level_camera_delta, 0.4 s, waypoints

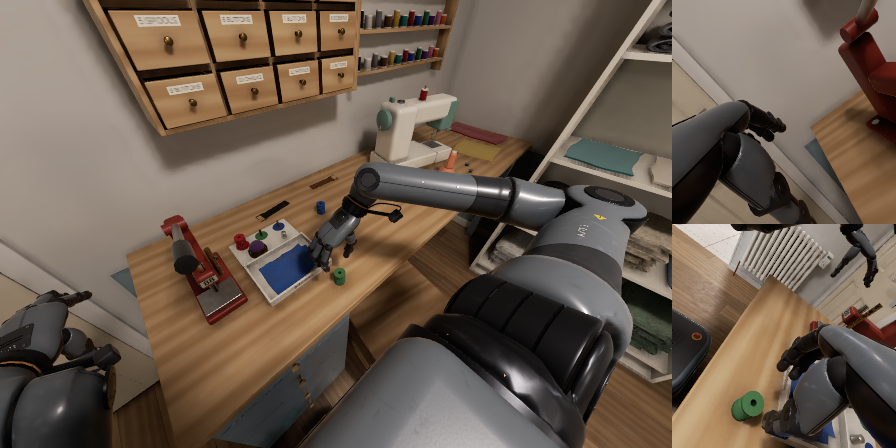R 0 460 357, -2 100 0, -83 -2 -56, 49, tips 16 14 124, 27 80 125, 6 80 124, -16 80 121. L -434 399 160, -28 90 33, 59 43 -68, 96, tips 17 13 122, 29 -106 123, 6 -107 125, -18 -107 121. Base. Head -41 43. Camera 555, 0 69 73, 100 0 0

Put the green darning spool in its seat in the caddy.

R511512498500500499501t500500500i500500500m500500500r500500500 L500500500500500500500 B500500500
